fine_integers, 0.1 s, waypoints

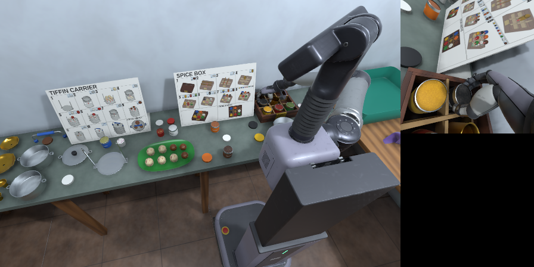R 555 -173 66, -1 0 -100, 64 77 -1, 39, tips 12 13 104, 20 65 105, 5 66 105, -8 36 47. Base. Camera -264 340 916, 62 -11 -78, -20 -98 -2
55496,-17250,6598,-10639,-29460,118,3950,1191,1336,10418,1980,6536,10532,497,6556,10546,-838,3616,4691,0,0,0

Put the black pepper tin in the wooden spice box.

55492,-17237,6538,-10639,-29453,126,2479,1289,2626,10178,1889,5788,10437,497,5948,10425,-837,3625,4694,59,0,0
